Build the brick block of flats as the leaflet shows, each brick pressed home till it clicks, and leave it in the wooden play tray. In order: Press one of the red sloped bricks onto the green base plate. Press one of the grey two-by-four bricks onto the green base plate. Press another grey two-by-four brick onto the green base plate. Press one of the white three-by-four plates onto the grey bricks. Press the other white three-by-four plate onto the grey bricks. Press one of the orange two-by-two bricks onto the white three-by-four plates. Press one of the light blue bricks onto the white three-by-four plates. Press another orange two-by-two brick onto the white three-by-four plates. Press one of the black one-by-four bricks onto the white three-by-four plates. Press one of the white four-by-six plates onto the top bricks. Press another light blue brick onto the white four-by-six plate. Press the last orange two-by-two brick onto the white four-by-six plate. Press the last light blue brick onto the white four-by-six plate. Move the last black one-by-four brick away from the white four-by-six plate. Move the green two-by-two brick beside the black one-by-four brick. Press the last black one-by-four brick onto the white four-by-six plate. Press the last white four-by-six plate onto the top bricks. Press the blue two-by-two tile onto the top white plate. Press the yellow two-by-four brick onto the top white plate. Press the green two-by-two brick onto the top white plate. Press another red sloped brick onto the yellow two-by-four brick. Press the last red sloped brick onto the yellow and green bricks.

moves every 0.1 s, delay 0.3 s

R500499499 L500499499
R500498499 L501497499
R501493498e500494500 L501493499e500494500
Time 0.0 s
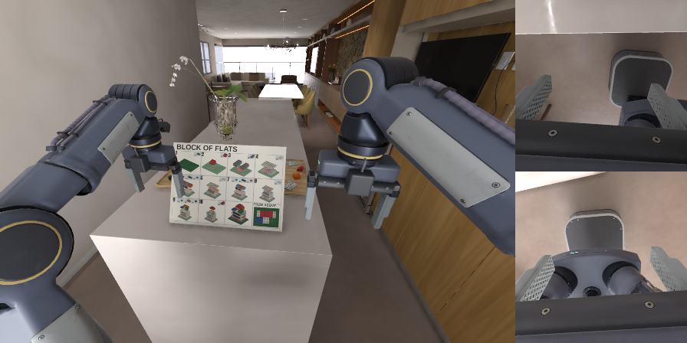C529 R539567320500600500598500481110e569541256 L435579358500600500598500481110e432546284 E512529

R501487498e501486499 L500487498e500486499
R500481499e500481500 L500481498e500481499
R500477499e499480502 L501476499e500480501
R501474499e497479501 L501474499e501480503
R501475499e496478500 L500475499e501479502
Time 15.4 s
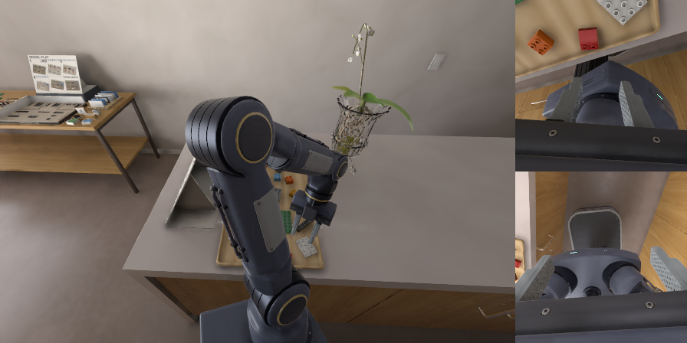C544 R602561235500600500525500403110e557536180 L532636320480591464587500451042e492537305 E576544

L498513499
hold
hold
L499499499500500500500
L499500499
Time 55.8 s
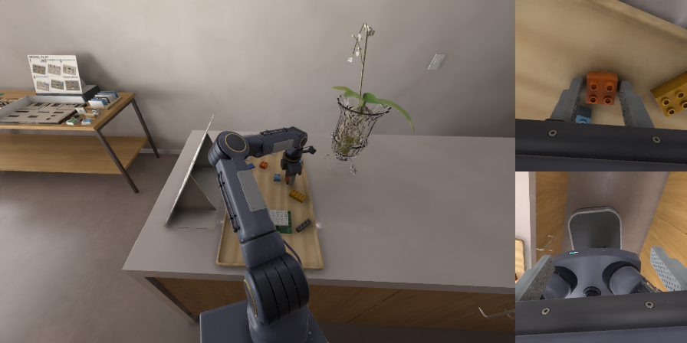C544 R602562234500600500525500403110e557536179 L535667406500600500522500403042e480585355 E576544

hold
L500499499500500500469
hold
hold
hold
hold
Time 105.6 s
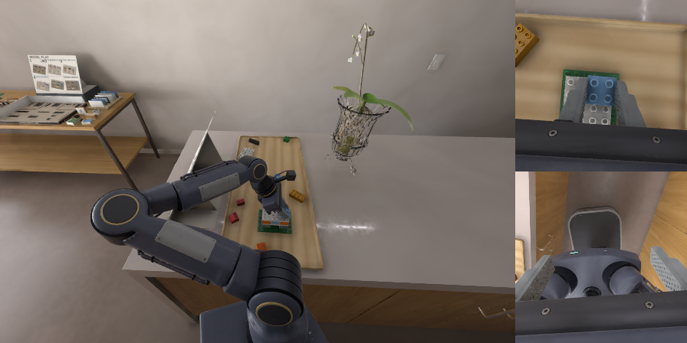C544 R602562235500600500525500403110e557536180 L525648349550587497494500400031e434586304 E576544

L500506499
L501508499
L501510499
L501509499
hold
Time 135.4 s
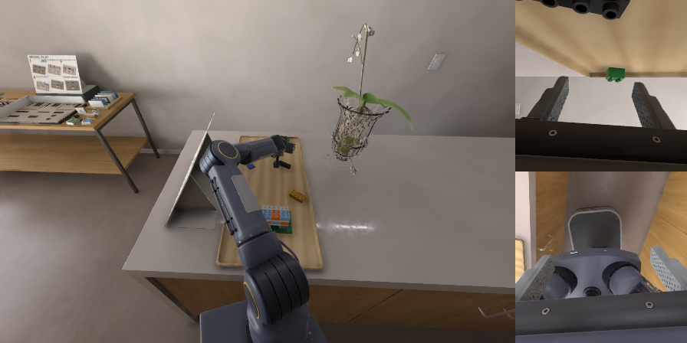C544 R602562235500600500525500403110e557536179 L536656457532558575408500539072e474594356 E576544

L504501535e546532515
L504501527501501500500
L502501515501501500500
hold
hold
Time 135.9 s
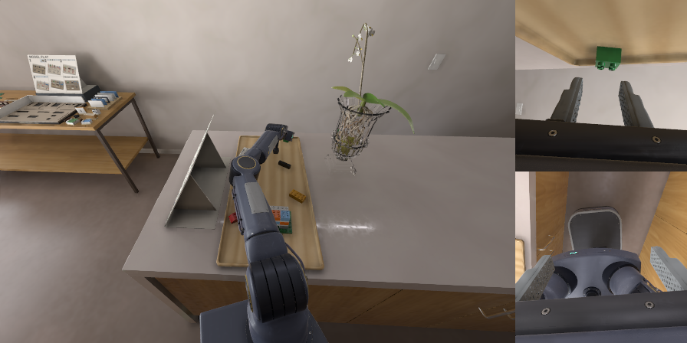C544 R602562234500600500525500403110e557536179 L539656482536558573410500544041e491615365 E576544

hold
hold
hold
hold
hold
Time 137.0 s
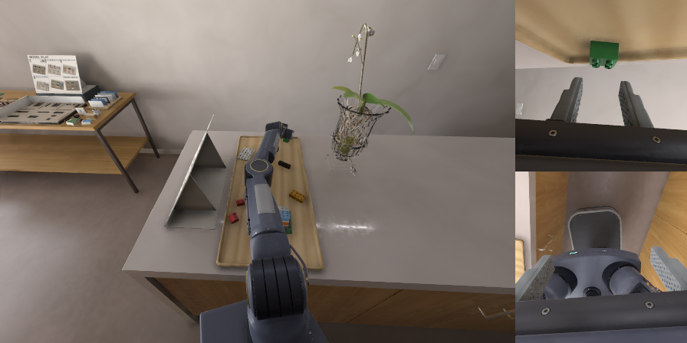C544 R602562234500600500525500403110e557536179 L540657486537557573411500545041e500620366 E576544

L499506498
hold
hold
L500498498500501500460
hold
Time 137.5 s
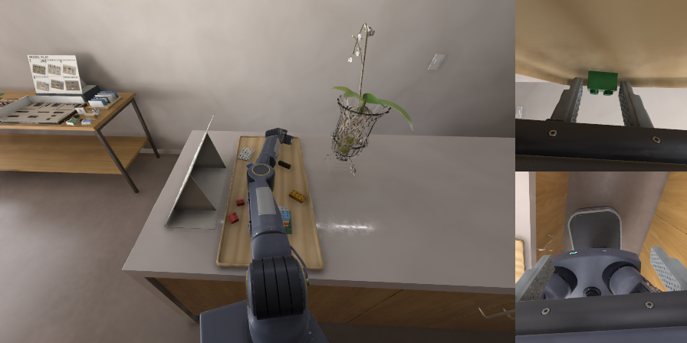C544 R602562234500600500525500403110e557536179 L540665486537557573411500545041e502625366 E576544

hold
hold
hold
L499499499
hold
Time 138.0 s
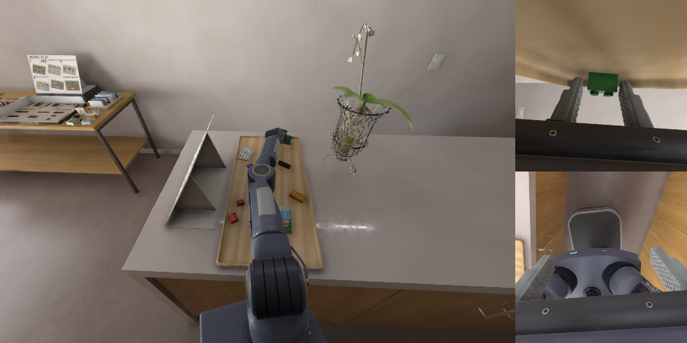C544 R602562234500600500525500403110e557536179 L540665486538558573411500546040e503625366 E576544

hold
hold
hold
L499497498
L499488498
L500478497
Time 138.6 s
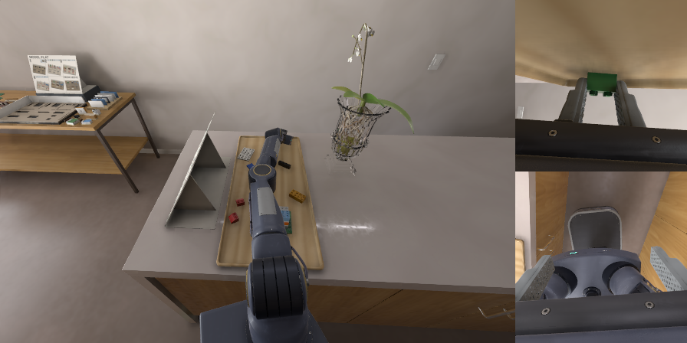C544 R602562234500600500525500403110e557536179 L540665486538557573411500546031e503625367 E576544

L499474489
Re500501501 L498478481e461476495
L497487485
L499495493
hold
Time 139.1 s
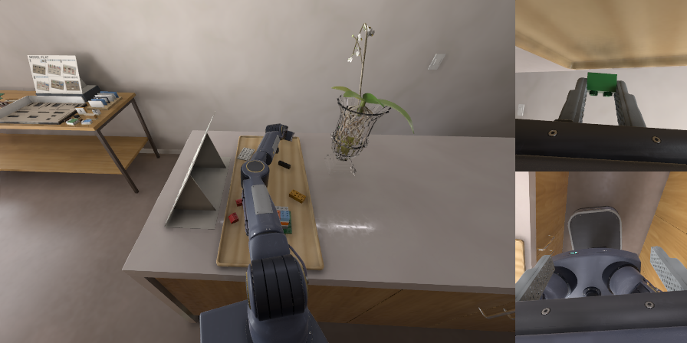C544 R602562234500600500525500403110e556536179 L540658484537558573411500546031e497620366 E576544

hold
hold
L498498498500499500500
L497497498
L495495498500498500500
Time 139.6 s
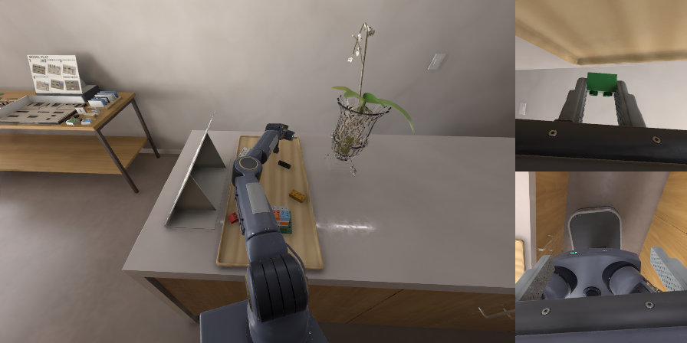C544 R602562234500600500525500403110e557536179 L540655481538558573411500546031e490615365 E576544

L493493497500497500500
L491491497500496500500e493495498
L489488496500495500500e490494496
L486487494500494500500e487490495
L484487492500494500500e485488494
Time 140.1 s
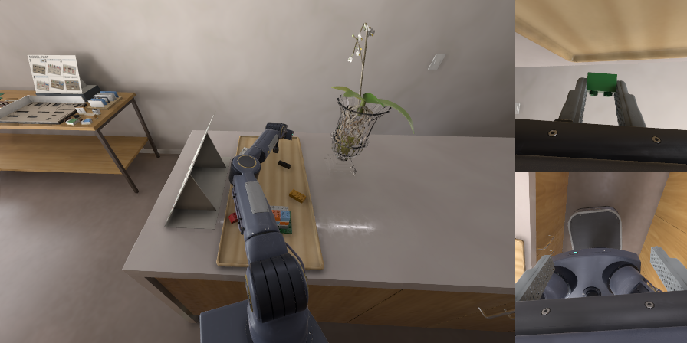C544 R602562234500600500525500403110e557536179 L537653480535558574409500542031e489613364 E576544

L483485490500493500500
L481484486500493500500
L481485481501493500500e482468487
L481488476501494500500e486458484
L485494473500497500500e494454482
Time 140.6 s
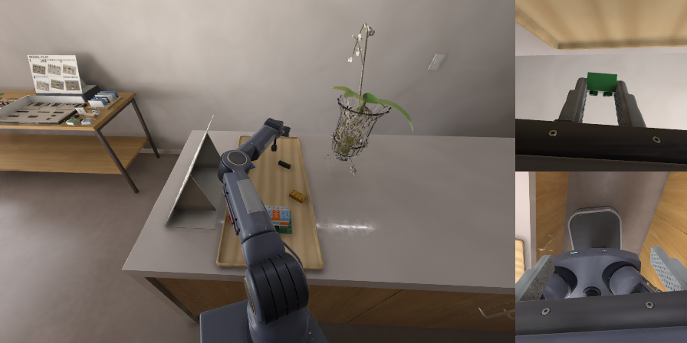C544 R602562234500600500525500403110e557536179 L531648477526558577405500532031e481606361 E576544

L488500473499498500500e502456483
L490503475e510460485
L491504478e515466488
L493504481e517472490
L495503483e513480492
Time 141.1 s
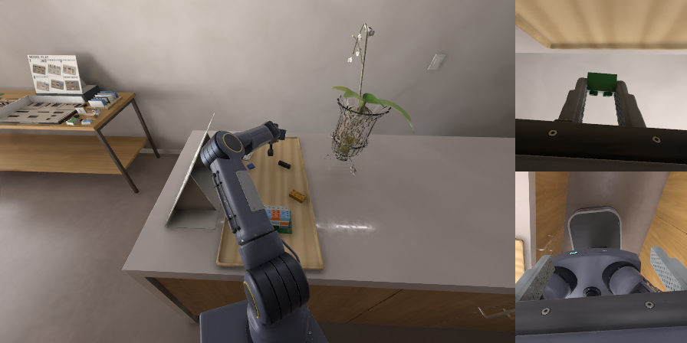C544 R602562234500600500525500403110e557536179 L522643465519557580403500524031e476584353 E576544

L495504485e505488494
L496505486e496496495
L496505486e491499495
L495505485500501499500e488500495
L495505483e487500494
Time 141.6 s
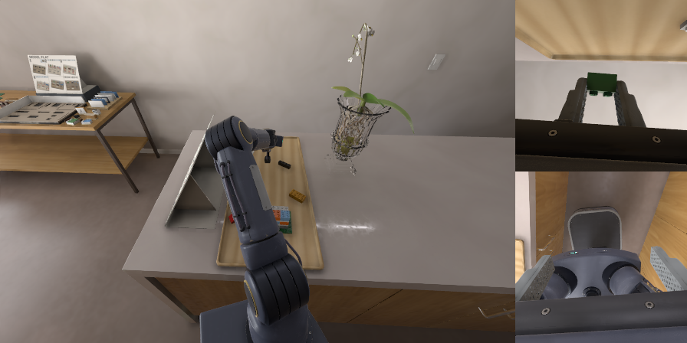C544 R602562235500600500525500403110e557536179 L518646455519558580403499524031e483570347 E576544

L495506482e486501494
L495507481e487501494
L494507481e488500493
L494507481e489500493
L494508481e491499494
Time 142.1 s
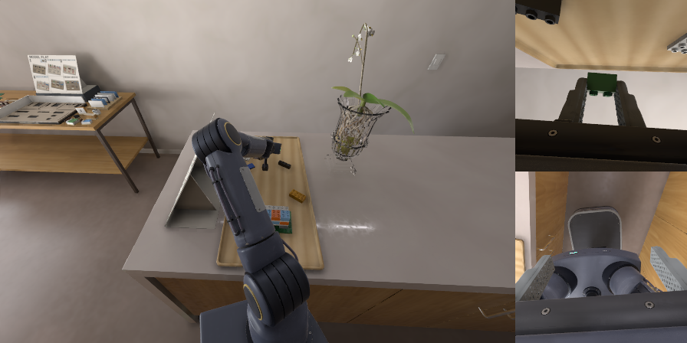C544 R602562235500600500525500403110e557536179 L516650447520557579403500524031e476569344 E576544

L494508482e492499494
L495506484e493500495
L496505486e495499496
L496504489e497499497
L498502492
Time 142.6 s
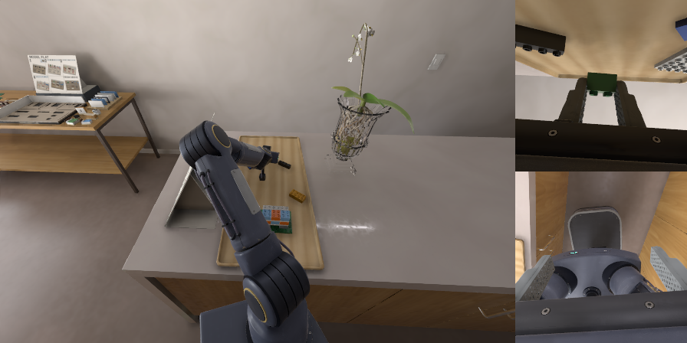C544 R602562235500600500525500403110e557536179 L513655437520557579403500524031e470569340 E576544

L499500495
L499499498
hold
hold
hold
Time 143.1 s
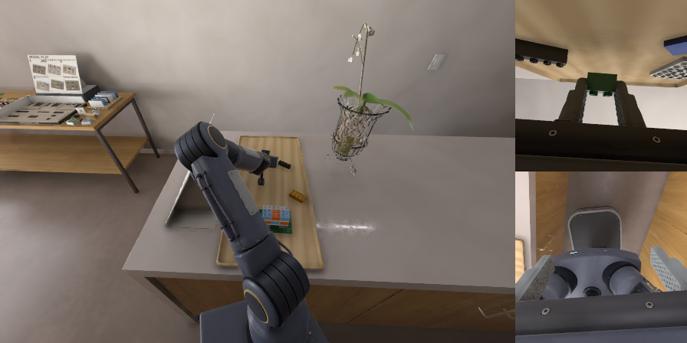C544 R602562235500600500525500403110e557536179 L512656433520557579403500524031e468569338 E576544

L500513499
L500525499
L499522499
L499511499
L500504498
hold
L500500499500500501500
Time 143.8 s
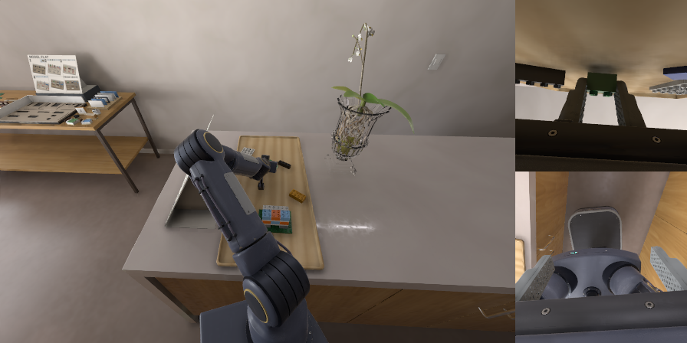C544 R602562235500600500525500403110e557536179 L512663433520558579403500524031e465576341 E576544

hold
hold
L500500499500500499510
L500497499500500500508
L500486499
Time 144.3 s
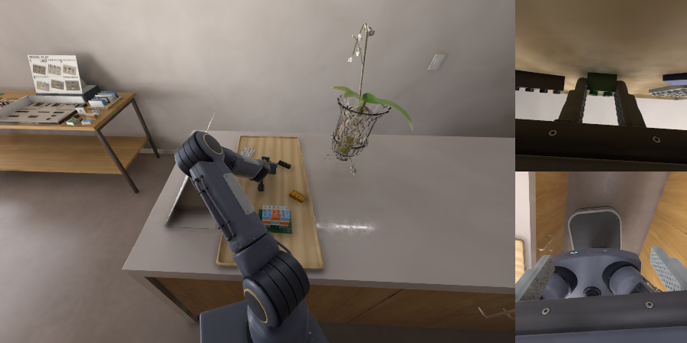C544 R602562235500600500525500403110e557536179 L512665433520557580403499524031e465577342 E576544

L501476499499501500500
L504481497493508502500
L507491497486516505500
L511495497481523508500e546474504
L513496496479527511487e538488510
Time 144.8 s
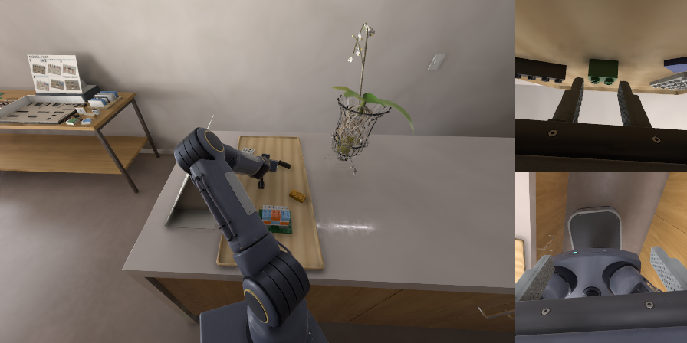C544 R602562235500600500525500403110e557536179 L512660433520558579403500525039e467572340 E576544

L511498494479527515500e521504514
L508500493480527517500e509518519
L506500494482527519500e505527523
L506499495484527521500e508532526
L506499496486528522500e513536527
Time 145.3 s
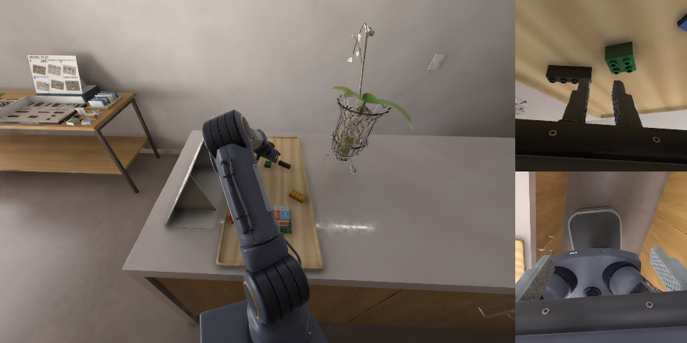C544 R602562235500600500525500403110e557536179 L518658431534584542423499564026e484564343 E576544

L506500497489528522500e518536525
L509499499494531517500e515533520
L512498500498534509500e510524513
L512498501499536504500
L514499502500537501500
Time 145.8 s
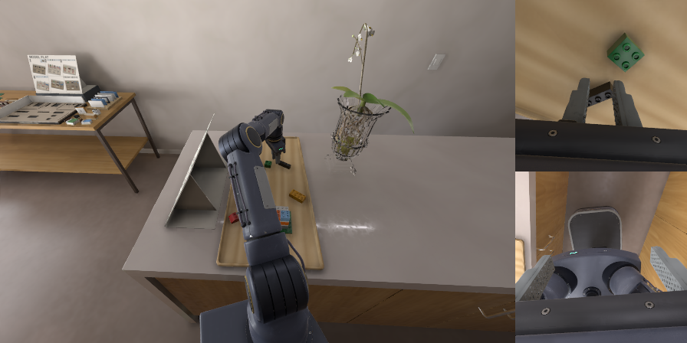C544 R602562235500600500525500403110e557536179 L522658430508600504466499594026e489581356 E576544

L514500502500536500500
L513500502500532500500
L510500502500524500500
L507501500500516500500
L503501499500508500500
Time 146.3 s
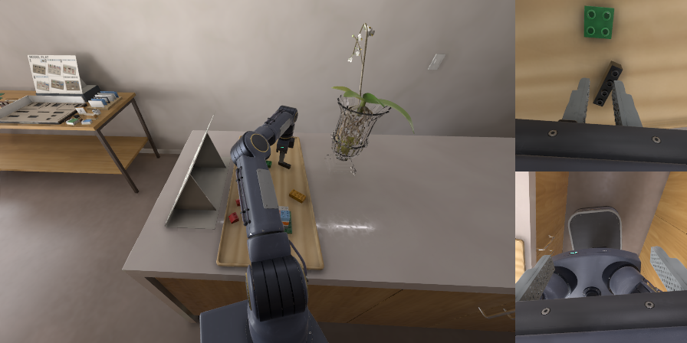C544 R602562234500600500525500403110e557536179 L529657431500600500532500595026e495590361 E576544

hold
hold
hold
hold
hold
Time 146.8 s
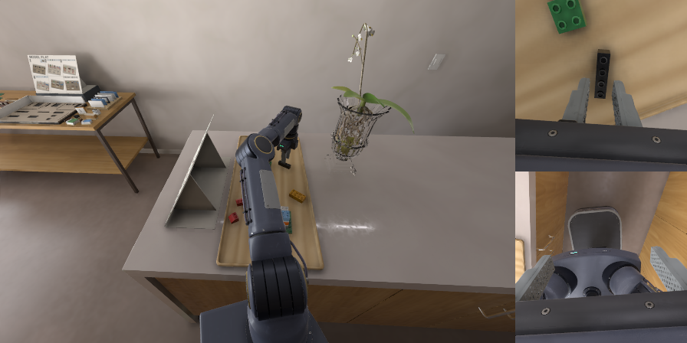C544 R602562234500600500525500403110e557536179 L532658432499600500556500583026e497592362 E576544

L499499499
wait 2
L499505499
L499512500
L499517500
L499517499
L499512498
L499505498501500500475
L500501499
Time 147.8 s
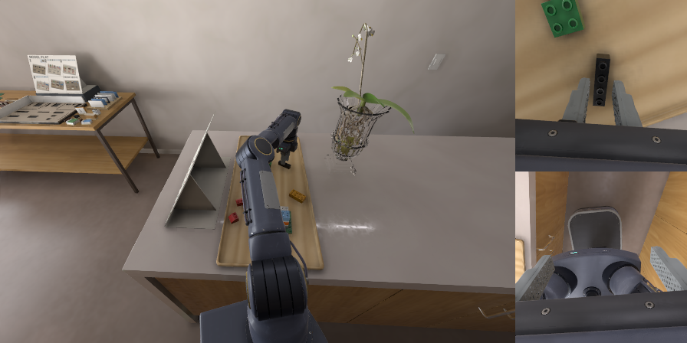C544 R602562234500600500525500403110e557536179 L532663433499600500556500583026e497594363 E576544

hold
hold
L499499499
hold
hold
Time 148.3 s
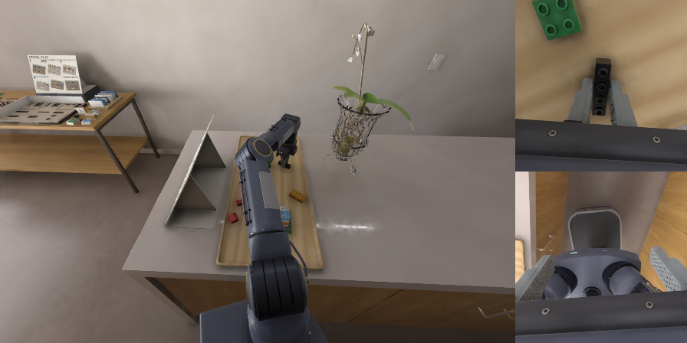C544 R602562234500600500525500403110e557536179 L532667433499600501556500583015e497596363 E576544

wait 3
L499497498
L499486498
L499475496
L496472485500497499500
L493475469499494500500
L490479456500491500500
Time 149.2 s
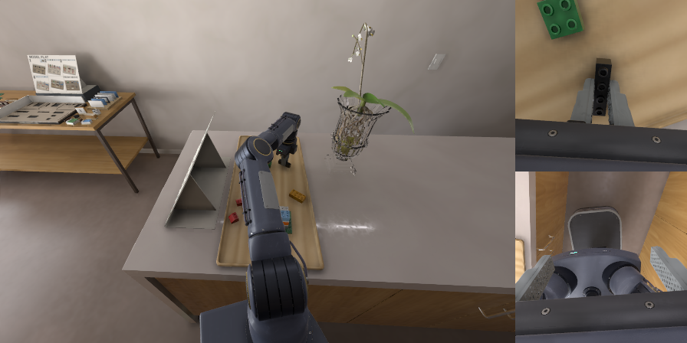C544 R602562234500600500525500403110e557536179 L532663432499600501556500583015e496595363 E576544

L488483447500489500500e472453468
L487486442499488499500e478452463
L487488443499488499500
L487489443499488500500
L487490443499488500500
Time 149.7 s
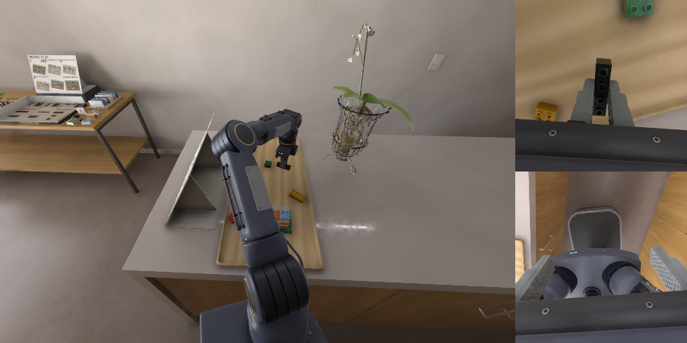C544 R602562234500600500525500403110e557536179 L528653415499600501544499590015e485575352 E576544

L488491444499488499500
L489491449500489499500
L490493456500491500500e534464454
L493496466499494500500e552471462
L494498471498495500500e575476465
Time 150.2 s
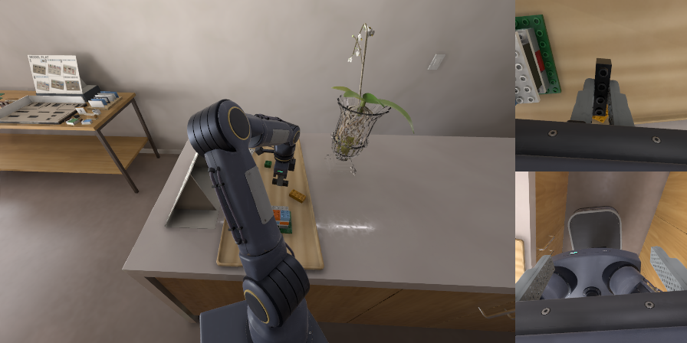C544 R602562235500600500525500403110e557536179 L522647384500600501523499597015e482551328 E576544

L494498474499495500500
L494498477501495500500
L494498478501496499500
L496499485
L498500494500499500500
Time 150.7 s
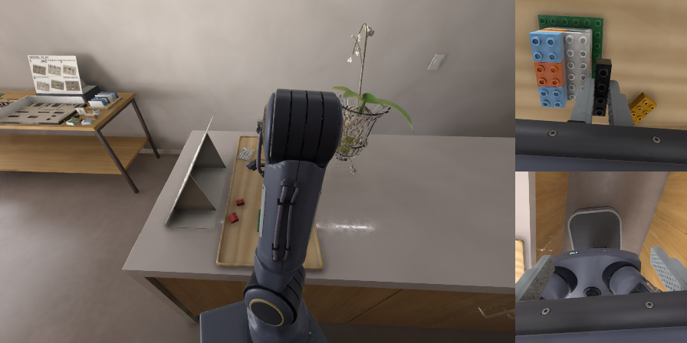C544 R602562235500600500525500403110e556536179 L517646364499600500509500600015e513536307 E576544

hold
hold
hold
hold
L498504499
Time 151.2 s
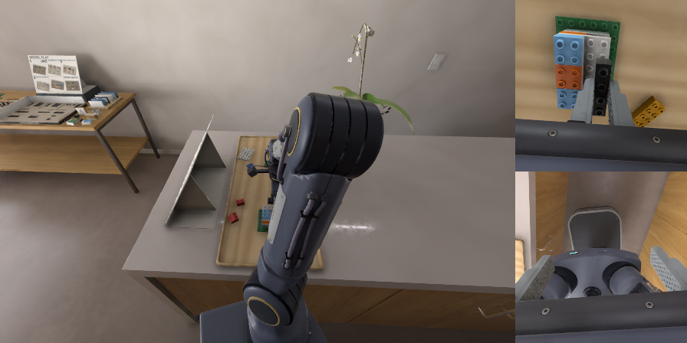C544 R602562235500600500525500403110e557536179 L516646360500600500506500600015e522535301 E576544

L498509499
L498512500500500501500
L499511500
L500508499
L500506499500500499500
L499506499
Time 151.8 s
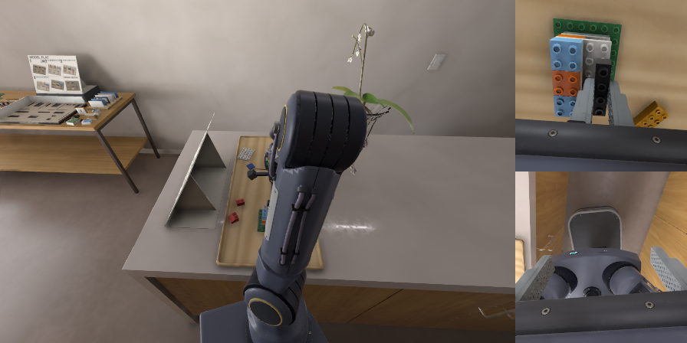C544 R602562235500600500525500403110e557536179 L516650360499600500506500600015e519536304 E576544

L498507499e494502507
L499511499e495503510
L499514499e494504511
L499515499e494504509
L499501502500500500500
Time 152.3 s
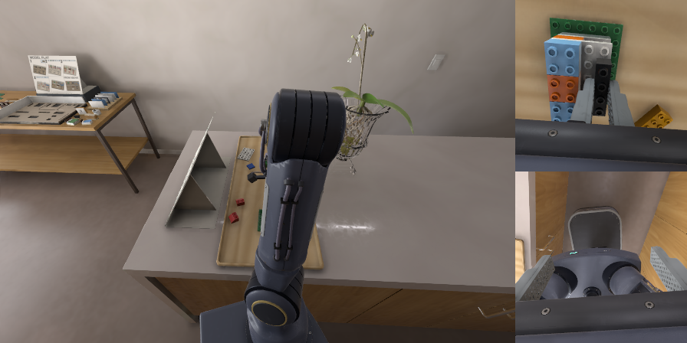C544 R602562235500600500525500403110e557536180 L516653361500600500506500600015e515537308 E576544

hold
hold
hold
hold
L499501500
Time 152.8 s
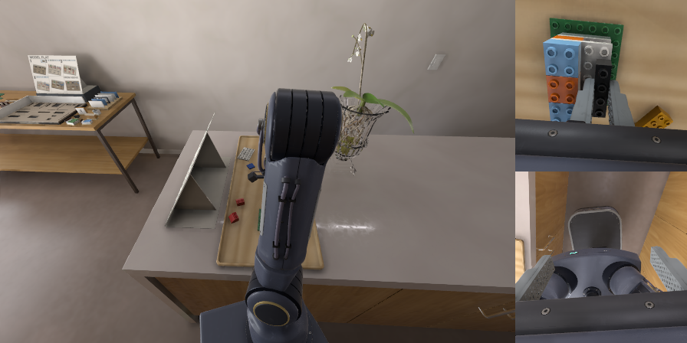C544 R602562235500600500525500403110e557536180 L516653361499600499507501600015e514537309 E576544

L499500500
L499499500
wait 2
L499499499500500500510
L499499499500500500507
hold
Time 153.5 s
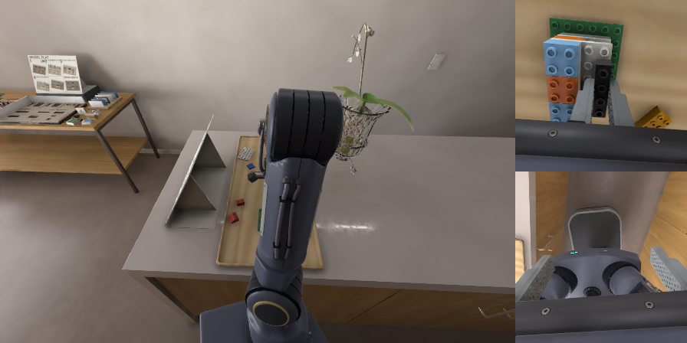C544 R602562235500600500525500403110e557536179 L516653361499600499506501600015e514537308 E576544

hold
L500496499
L499486499
L498478502500503500540e513496485
L496479513500511500540e496498496
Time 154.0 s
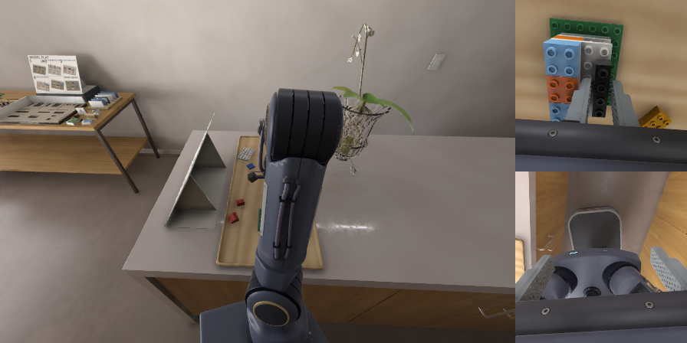C544 R602562235500600500525500403110e557536179 L516653361499600499506501600022e514537308 E576544

L491485524500520500540e474501511
L488492531500530500540e447506524
L487496536500537500540e425515531
L488499537500539499540e427525534
L488501537501540499540
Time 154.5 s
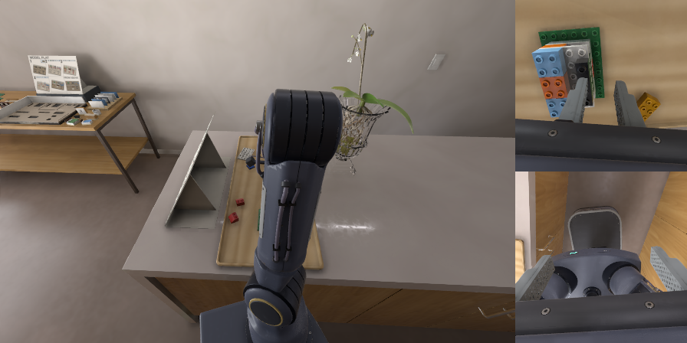C544 R602562235500600500525500403110e556536180 L514644368499600499528501596037e513536306 E576544

L488502536501540500532
L488502537500540501500
L488503536500539501500
L488504536500539500500
L488503534497538499500
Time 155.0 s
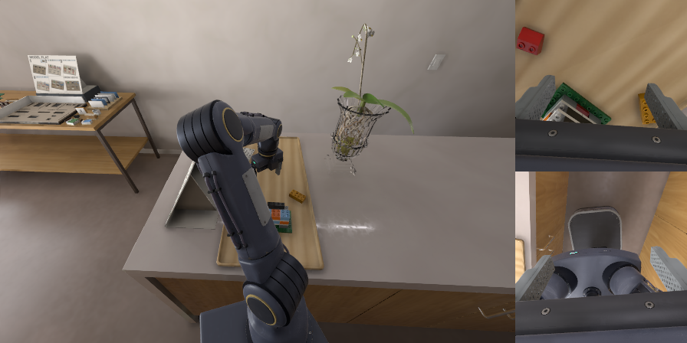C544 R602562235500600500525500403110e557536179 L507645389500600500587500550105e480549323 E576544

L488503532493538500500
L488504531489538503500
L488505531487537505500
L487504531487536507500
L485504529488536509500
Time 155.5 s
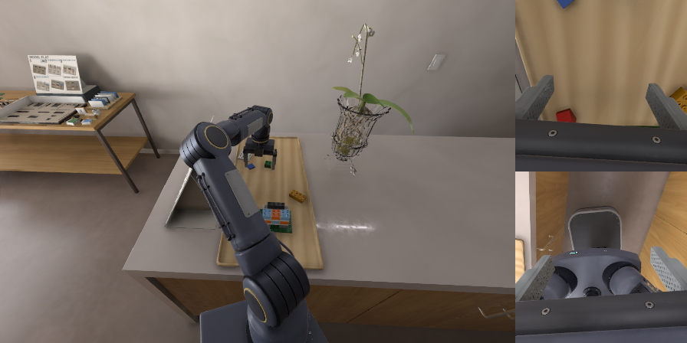C544 R602562235500600500525500403110e557536179 L501647408498600492598500479105e470570341 E576544

L485503522490536511500
L484503519491537512500
L483503519493537513500
L483504525495538514500
L483504535497537515500
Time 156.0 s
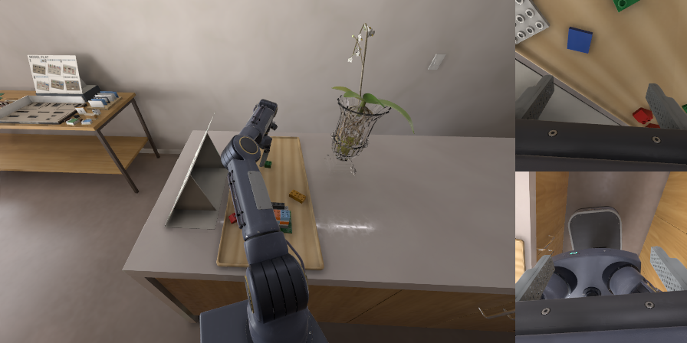C544 R602562234500600500525500403110e557536179 L493650423472593478561500421105e487591360 E576544

L485504544499536516500
L488504549501534515500e517523506
L490504547503530512500e510523505
L492506535503521508500e508519503
L495505522503512505500e507515502
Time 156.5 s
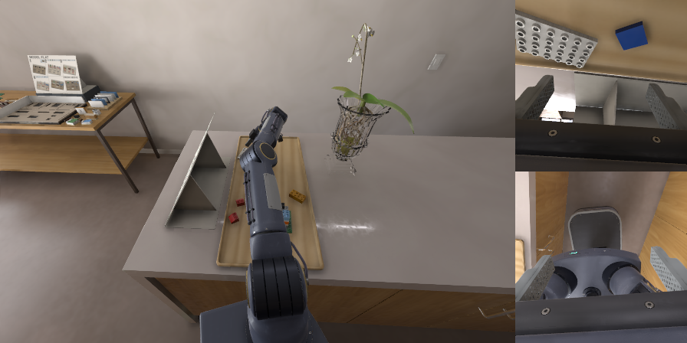C544 R602562234500600500525500403110e557536179 L484654442439579501496499400105e500600365 E576544

L497502510502506502500
L499499503
hold
L500498499501500500500
hold
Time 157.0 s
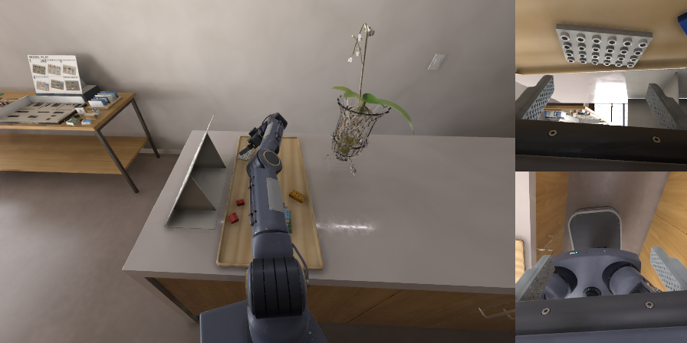C544 R602562234500600500525500403110e557536179 L481657455434572521469499405105e504609366 E576544

hold
L500506499
L500514498
L500520498
L499521498
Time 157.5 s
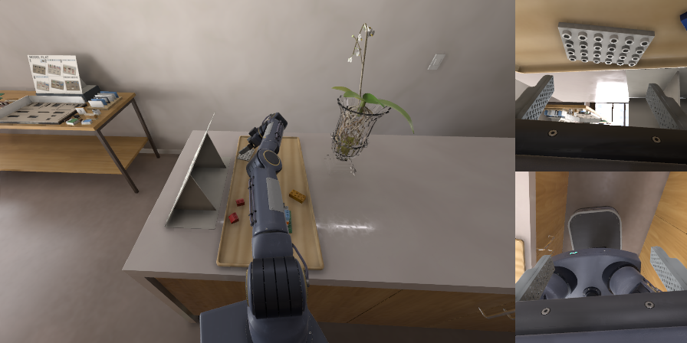C544 R602562234500600500525500403110e557536179 L482657456434572521469500405105e504609367 E576544

L500516498
L500506499500501500460
L500501499500501500460
R499500498 L499500498500500500460
hold
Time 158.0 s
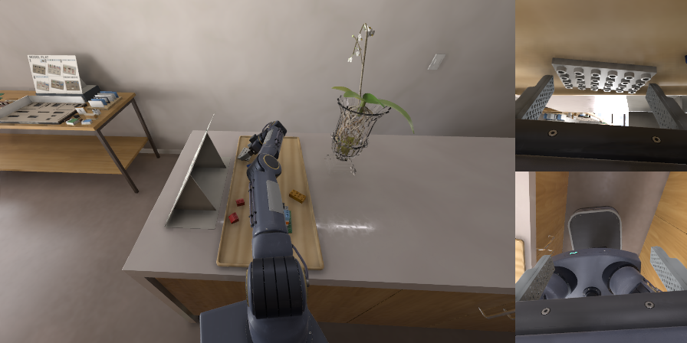C544 R602562234500600500525500403110e557536179 L482666456434572521469500405105e504614367 E576544

hold
L500499499501500500460
L499499499500500500490
L499499499500500499490
L500499498500500499490
